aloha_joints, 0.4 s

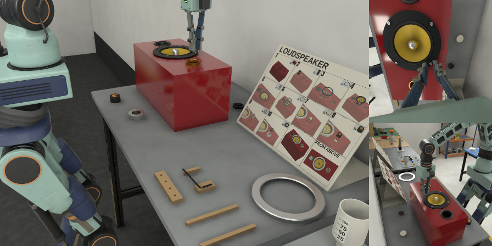R joints -26 37 -24 90 17 57 71, 564 79 238, 0 0 -100, 96 27 0, 17. Torso joints 396. Base. Camera 16 -979 549, 38 80 -47, 90 -43 0
[-0.448, 0.638, -0.426, 1.574, 0.296, 0.992, 1.233, 0.13, 0.396, 0.000, 0.000, 0.000]

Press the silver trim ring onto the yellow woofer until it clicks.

[-0.445, 0.653, -0.421, 1.575, 0.302, 0.977, 1.232, 0.13, 0.396, 0.000, 0.000, 0.000]
